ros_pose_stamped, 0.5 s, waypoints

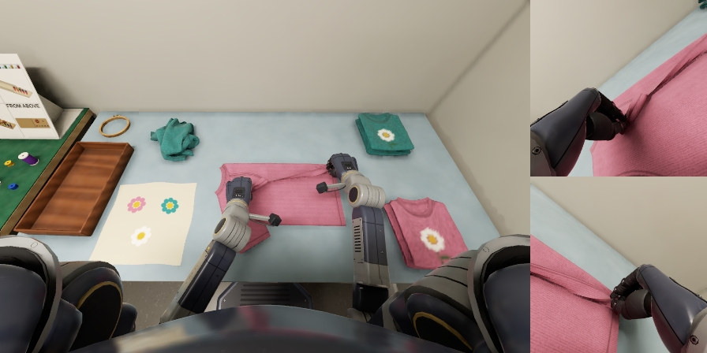R 505 -244 30, 38 0 -92, 92 0 38, 0, tips 15 41 124, 22 54 126, 3 52 126, -13 53 123, -29 55 110. L 411 61 33, 38 0 -92, -92 0 -38, 0, tips 15 -44 124, 20 -57 127, 2 -51 125, -13 -52 122, -29 -55 110. Base. Head 0 58. Camera 100 -1 630, 53 0 -85, 0 -100 0
right_pose: {position: {x: 0.5053, y: -0.2439, z: 0.0298}, orientation: {x: 0.693, y: 0.694, z: 0.139, w: 0.138}}
right_gripper: {position: 0.0000}
right_thumb: {thumb_x: 0.0150, thumb_y: 0.0412, thumb_z: 0.1242}
right_index: {index_x: 0.0223, index_y: 0.0538, index_z: 0.1262}
right_middle: {middle_x: 0.0032, middle_y: 0.0522, middle_z: 0.1264}
right_ring: {ring_x: -0.0131, ring_y: 0.0532, ring_z: 0.1226}
right_little: {little_x: -0.0289, little_y: 0.0548, little_z: 0.1103}
left_pose: {position: {x: 0.4111, y: 0.0608, z: 0.0333}, orientation: {x: -0.694, y: 0.693, z: -0.136, w: 0.139}}
left_gripper: {position: 0.0000}
left_thumb: {thumb_x: 0.0146, thumb_y: -0.0440, thumb_z: 0.1242}
left_index: {index_x: 0.0202, index_y: -0.0568, index_z: 0.1269}
left_middle: {middle_x: 0.0024, middle_y: -0.0514, middle_z: 0.1250}
left_ring: {ring_x: -0.0128, ring_y: -0.0515, ring_z: 0.1221}
left_little: {little_x: -0.0289, little_y: -0.0548, little_z: 0.1103}
base: {forward: 0.0000, left: 0.0000, turn_left: 0.000}
head: {pan: -0.001, tilt: 1.012}

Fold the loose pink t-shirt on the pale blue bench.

right_pose: {position: {x: 0.5020, y: -0.2436, z: 0.0300}, orientation: {x: 0.701, y: 0.702, z: 0.091, w: 0.089}}
right_gripper: {position: 0.0349}
right_thumb: {thumb_x: 0.0150, thumb_y: 0.0214, thumb_z: 0.1239}
right_index: {index_x: 0.0213, index_y: 0.0714, index_z: 0.1248}
right_middle: {middle_x: 0.0044, middle_y: 0.0721, middle_z: 0.1250}
right_ring: {ring_x: -0.0120, ring_y: 0.0716, ring_z: 0.1217}
right_little: {little_x: -0.0279, little_y: 0.0742, little_z: 0.1094}
left_pose: {position: {x: 0.4081, y: 0.0606, z: 0.0335}, orientation: {x: -0.701, y: 0.702, z: -0.087, w: 0.091}}
left_gripper: {position: 0.0346}
left_thumb: {thumb_x: 0.0154, thumb_y: -0.0218, thumb_z: 0.1245}
left_index: {index_x: 0.0211, index_y: -0.0716, index_z: 0.1251}
left_middle: {middle_x: 0.0040, middle_y: -0.0711, middle_z: 0.1255}
left_ring: {ring_x: -0.0123, ring_y: -0.0715, ring_z: 0.1221}
left_little: {little_x: -0.0279, little_y: -0.0728, little_z: 0.1093}
base: {forward: -0.0001, left: 0.0000, turn_left: 0.000}
